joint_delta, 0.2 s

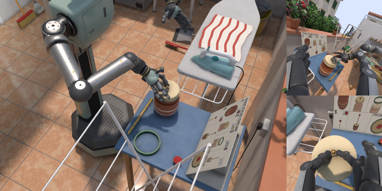R joints 79 33 -90 118 -54 -48 -138, 579 -5 216, 66 31 -68, 42 -91 -1, 12, tips 0 -17 144, 23 78 145, 0 12 146, -23 78 145. L joints 10 116 -50 135 39 22 -164, 466 258 414, 63 -77 -7, -70 -60 39, 126, tips 0 76 145, 23 -74 147, 0 -74 147, -23 -74 147. Torso joints 792. Base. Camera 1017 -853 1364, -35 50 -79, 83 56 -1

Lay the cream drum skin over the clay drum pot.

R495503496499513496488488t500514494i500500500m500479490r500500500 B500500500
